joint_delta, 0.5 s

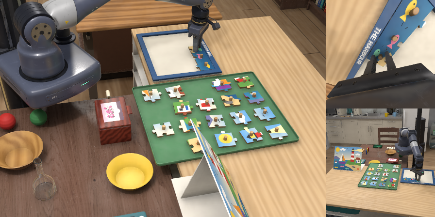R joints -80 81 31 0 68 -123, 174 648 28, 0 0 -100, 38 -92 0, 27. Torso joints 584. Base. Camera 1191 -486 1011, -55 51 -66, 66 75 3

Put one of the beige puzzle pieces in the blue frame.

R501483507500511499503 B500500500
